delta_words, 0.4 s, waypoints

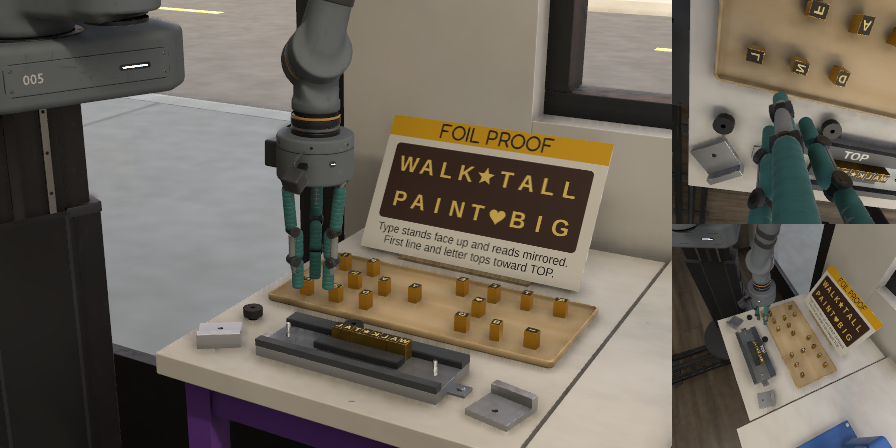R -34 527 1274, -3 100 0, 89 3 45, 30. Camera 587, 0 34 94, 100 1 0

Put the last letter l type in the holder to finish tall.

R left 14 down 7 away 56 tipaway 1 ccw 31
